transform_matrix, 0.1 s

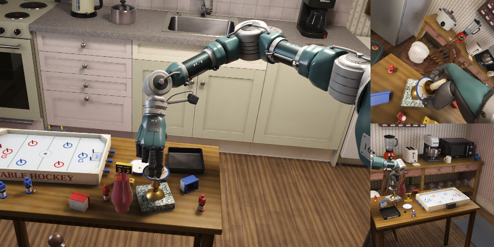R 480 -348 129, 0 -1 -100, 37 93 -1, 59, tips 15 10 125, 24 83 126, 6 83 126, -10 41 66, -21 39 59. Camera 743 473 770, -33 -80 -50, -94 34 7
matrix: -0.930 0.368 -0.004 0.480 0.368 0.930 -0.007 -0.348 0.001 -0.008 -1.000 0.129; gripper: 0.059; thumb: 0.015 0.010 0.125; index: 0.024 0.083 0.126; middle: 0.006 0.083 0.126; ring: -0.010 0.041 0.066; little: -0.021 0.039 0.059

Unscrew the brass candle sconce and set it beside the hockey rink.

matrix: -0.716 0.698 0.013 0.480 0.698 0.716 -0.003 -0.346 -0.012 0.007 -1.000 0.129; thumb: 0.016 0.009 0.125; index: 0.024 0.084 0.126; middle: 0.006 0.084 0.126
